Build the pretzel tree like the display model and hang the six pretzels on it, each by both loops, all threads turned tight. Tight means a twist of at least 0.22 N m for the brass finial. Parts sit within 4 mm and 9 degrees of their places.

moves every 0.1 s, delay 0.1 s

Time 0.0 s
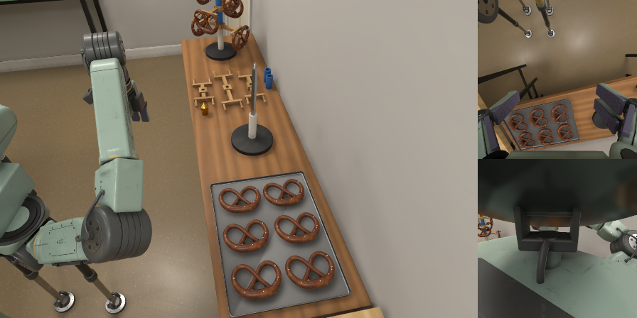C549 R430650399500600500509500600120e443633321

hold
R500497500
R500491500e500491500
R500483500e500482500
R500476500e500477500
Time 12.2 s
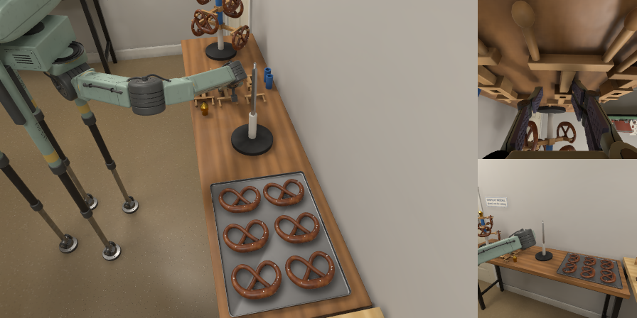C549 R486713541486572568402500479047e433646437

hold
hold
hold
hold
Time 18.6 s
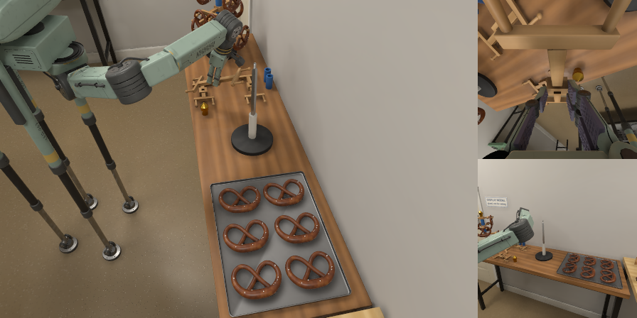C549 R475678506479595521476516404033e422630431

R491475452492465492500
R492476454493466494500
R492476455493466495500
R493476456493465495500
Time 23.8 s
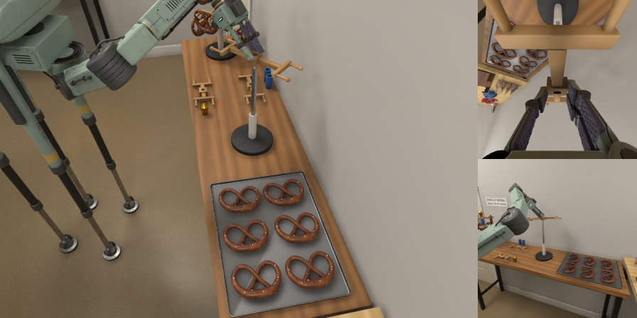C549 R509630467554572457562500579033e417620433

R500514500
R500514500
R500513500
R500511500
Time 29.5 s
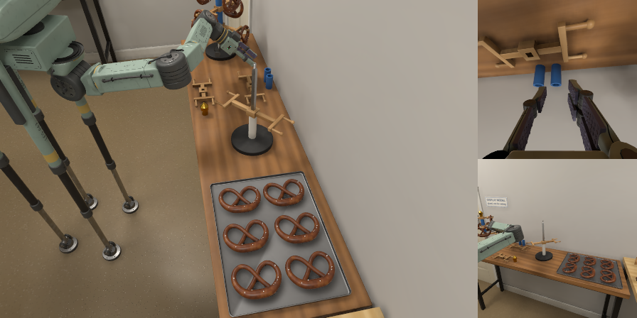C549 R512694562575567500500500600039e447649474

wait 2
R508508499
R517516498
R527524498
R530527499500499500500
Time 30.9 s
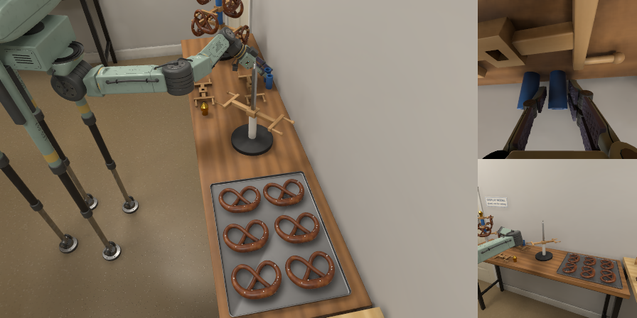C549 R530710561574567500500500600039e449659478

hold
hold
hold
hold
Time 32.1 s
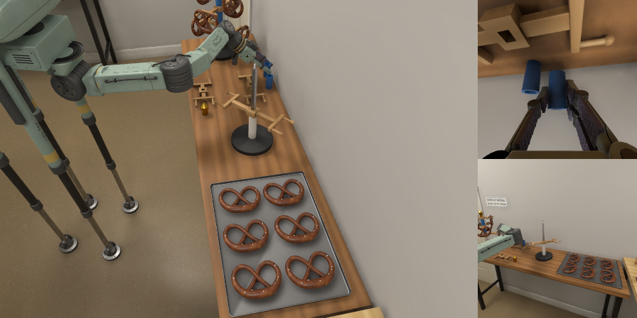C549 R529702560573568501502497600028e448655477

R492475489518511509500
R491470484522515512500
R489468482524518514500
R489465480525520516500
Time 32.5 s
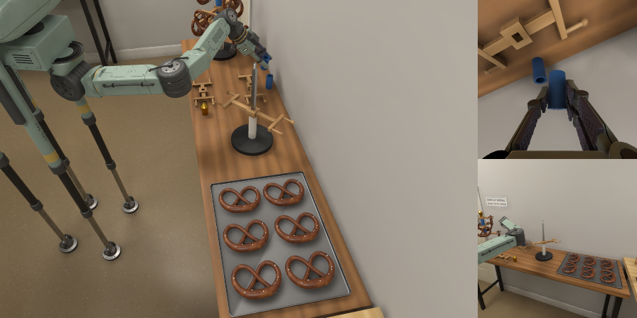C549 R526690555564577509521472594028e447654470

R489465480524521516500
R490466479522522516500
R490467478520523516500
R490467477519524517500
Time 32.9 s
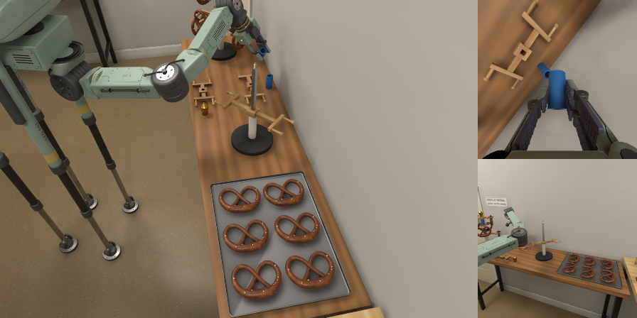C549 R520673545547586520561451563028e445652461

R490468476518524517500
R490468475518525517500
R491469476517526517500e496494492
R491469475516527517500e497493494
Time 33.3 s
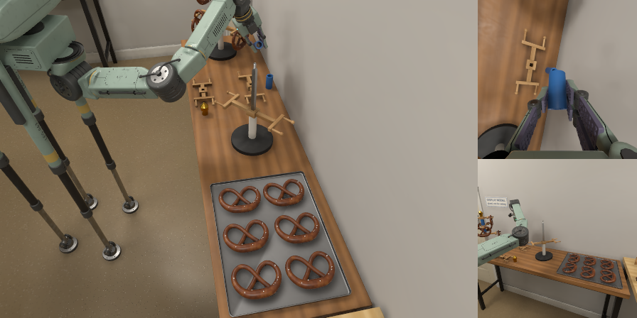C549 R516661536536589528586456528028e443649457

R491471476514526517500
R492471475514527517500
R493473475513527517500
R493474475513528518500
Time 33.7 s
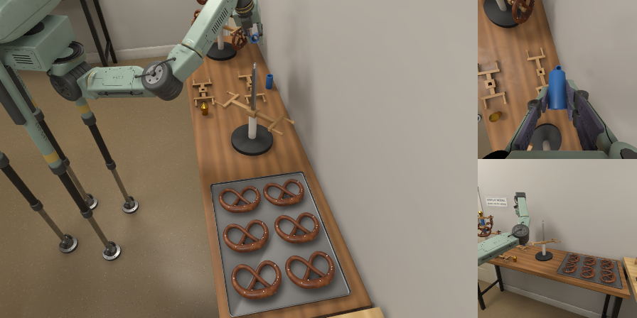C549 R513649525526590535596478484028e442646454

R493475475513528518500e492485490
R494476475512528518500e489481488
R495477475511528518500
R495479475511528518500
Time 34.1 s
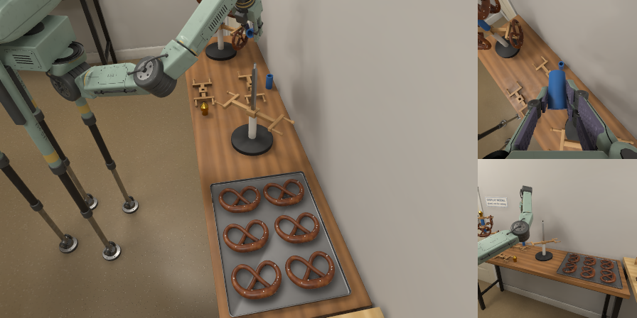C549 R510637513518588544579513441028e437638449

R495482477510526517500
R497489484506517511500
R499496495
hold
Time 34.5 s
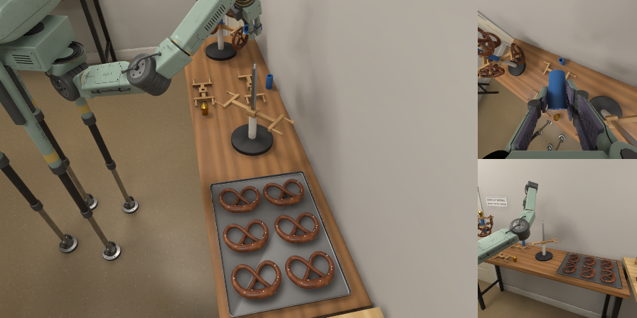C549 R508632506516586548559531425028e435636447

hold
R500500500
hold
R499496495502506505500
R498489485506517512500
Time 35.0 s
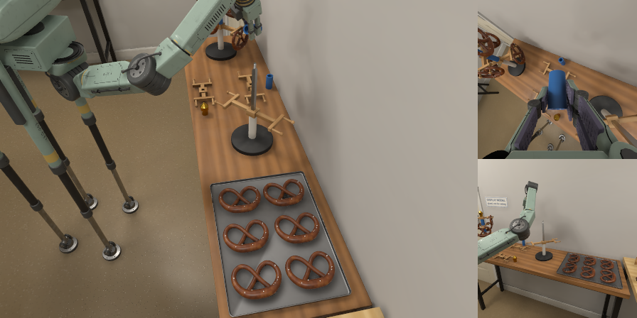C549 R508632507515587548558531425028e435635447

R497485477509525517500
R497485475509528519500
R497487476509528520500
R498488477509528520500
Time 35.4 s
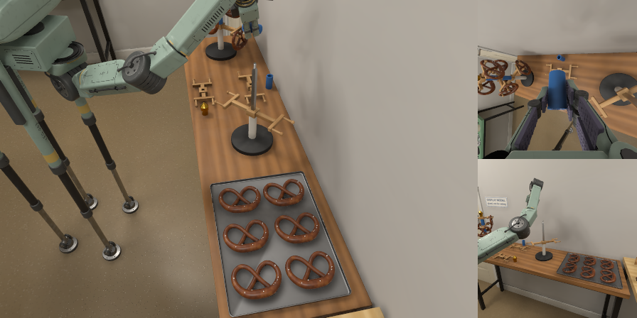C549 R507626497512584553518551416028e433633445

R499490476509527520500
R500491476508527521500
R500494478508526521500
R501496478508527521500
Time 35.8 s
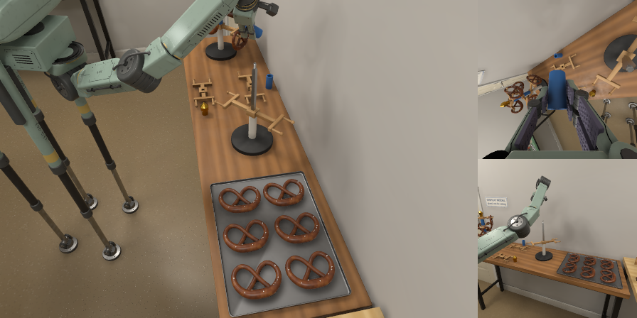C549 R507622487510580560469560426028e430630443

R501497478508526521500
R502498478508526522500
R503500479508526523500
R503503480508526523500
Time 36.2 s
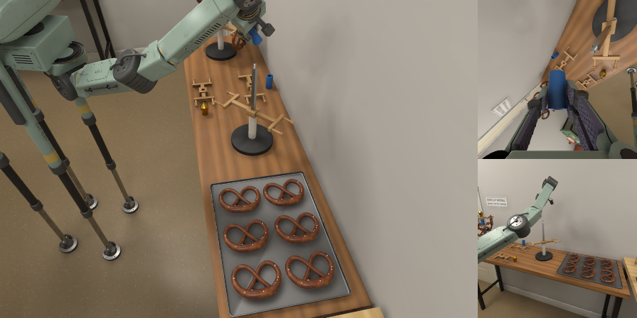C549 R507621477510574566423547458028e429629441

R504505480508525523500
R504506481508525523500
R505507483507523523500
R505509484506521521500
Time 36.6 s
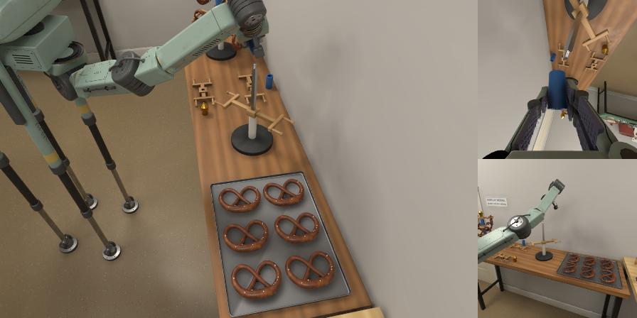C549 R509623470510570570403524490028e428630439

R504508487505517518500
R503506492504511512500
R502503496502506506500
R501501499500502502500
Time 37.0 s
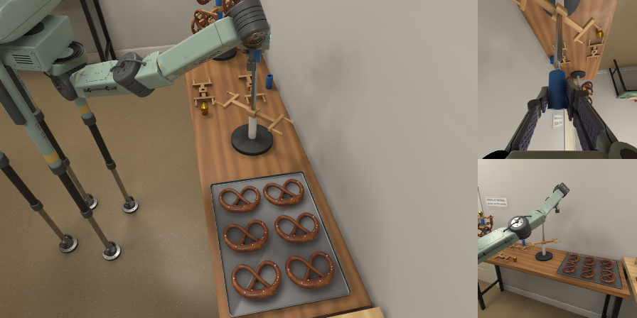C549 R510626465510567573401501513028e429631439

hold
hold
hold
R500500500501500500500
hold
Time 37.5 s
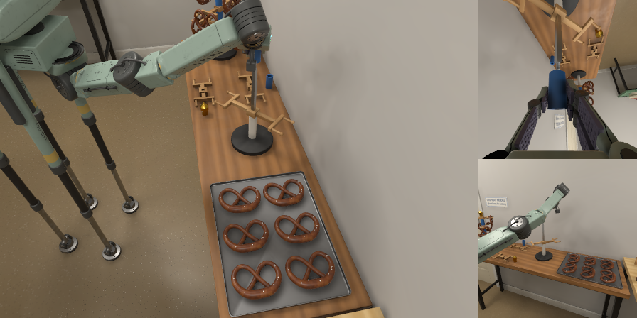C549 R510626465510568573401500514028e429630440

hold
R500503501502500500500
R499506502505500500500
R499509500505500500500
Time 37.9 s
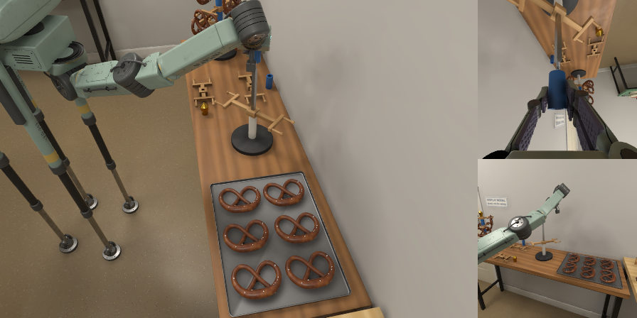C549 R510626465510566574401500514028e429631439

R500510500503500500500
R500511501
R500513500
R499514499
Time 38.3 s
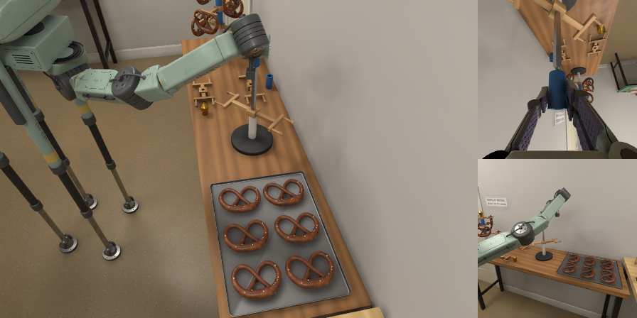C549 R510631466510563577401499514028e427639432

R500517499
R500525500e496524487
R500536500
R500543500501500500500
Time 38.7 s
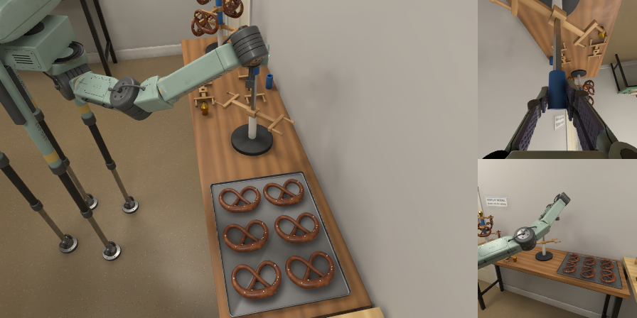C549 R510640465511563577401499514028e425648426

R500545500
R500546500
R500547499
R500541499
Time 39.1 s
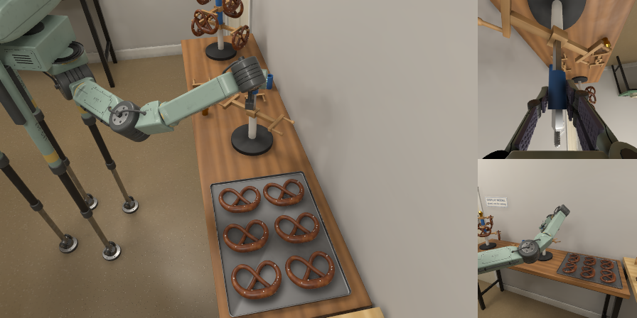C549 R510657465510562578401499514028e422659421

R500533500
R500521500
R500512500
hold
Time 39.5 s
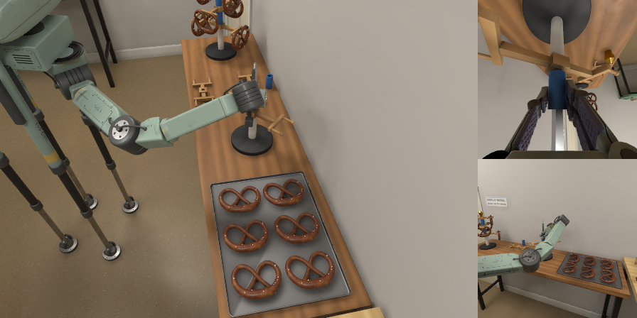C549 R510671465510562578401499514028e420668419

R500501500
hold
hold
R500500500500500500524
hold
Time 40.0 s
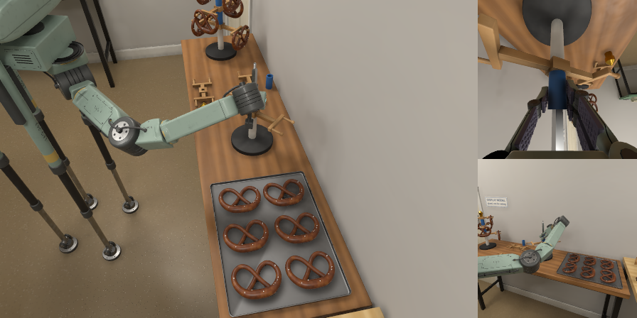C549 R510672465510562578401499514028e420668419

hold
hold
hold
hold
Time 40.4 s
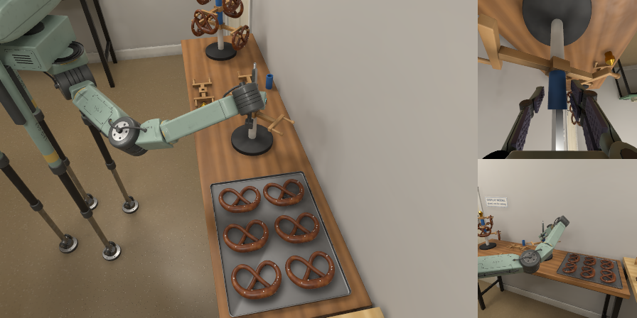C549 R510672465510562578401499514051e420668419

hold
hold
R499498490
R497495480
R496492472
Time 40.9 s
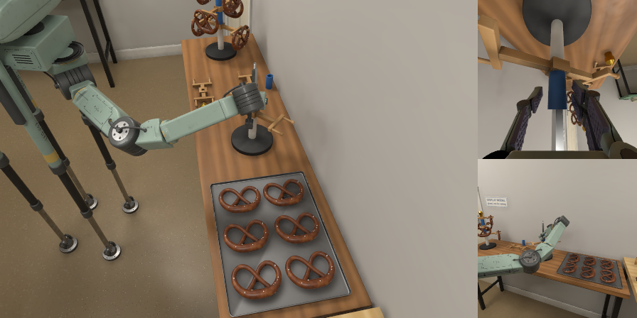C549 R510672464510562578401499514052e420668418

R495491470
R490491475499501499500
R484491484499501498506
R476490492499501498500
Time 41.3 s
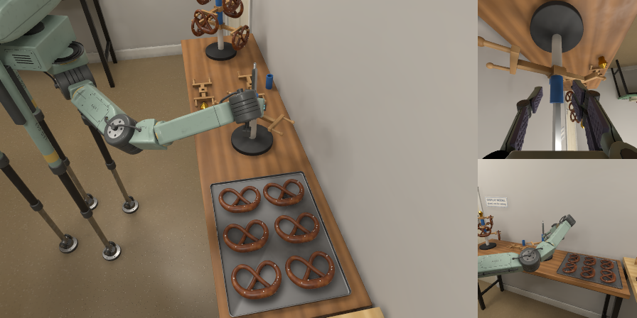C549 R506668452512563577401500515052e415665415

R471488500499501497500
R471488510498501497500e474510483
R474489521497501497500e481509488
R481492534497500497500e490507494
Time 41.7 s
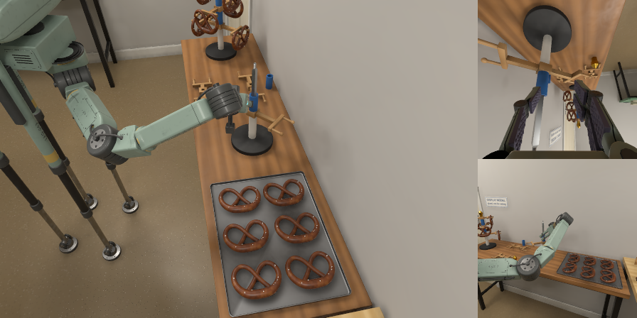C549 R496664452515564576401504516058e407668409

R486497544497499498500
R493501552496497499500
R498505557496496499500
R504510557496496500500
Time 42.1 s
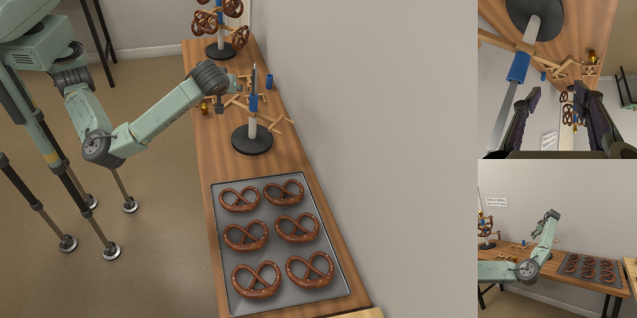C549 R490662473517568572401509514058e407669409

R508513556495495501500
R511517557495494501500e532494524
R513520555495494501500e532498527
R515524552495494502500e533497530
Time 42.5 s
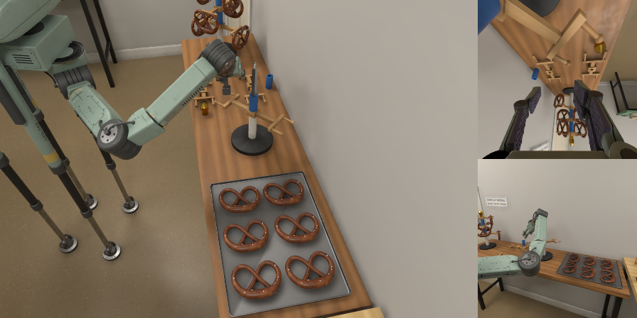C549 R493667494511572568401509507058e416666415

R517526549495494502500e532496533
R519530548494494502500e531499536
R520531545494494502500e530500539
R521534542495494502500e528502541
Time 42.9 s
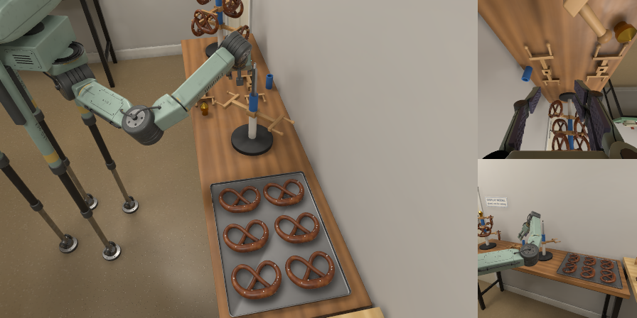C549 R500679515503578563400506497058e430665429

R522537539495494502500e525504543
R521537535495494502500e522507544
R519532528496495501500e517506539
R514523518497496500500
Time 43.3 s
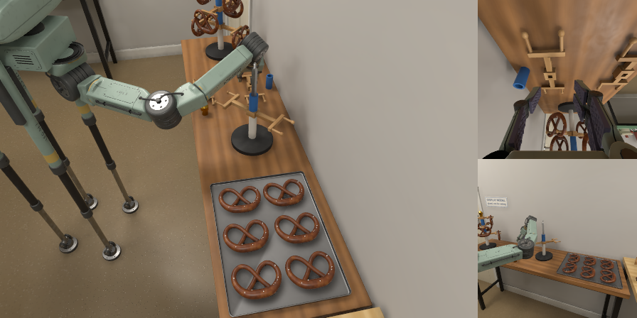C549 R510695534493583556401501486058e443667452

R509515510498498500500
R504507504
hold
R500500499
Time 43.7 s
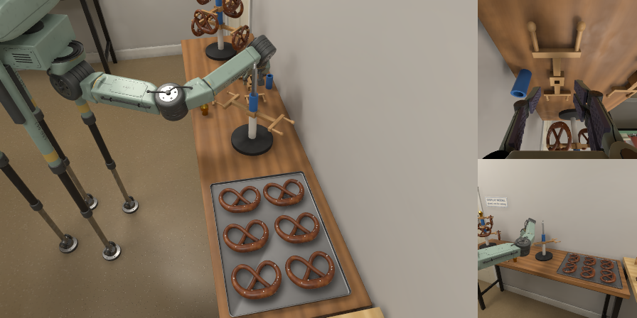C549 R513701538491584554401500483058e445668457

hold
hold
hold
hold
R499510506
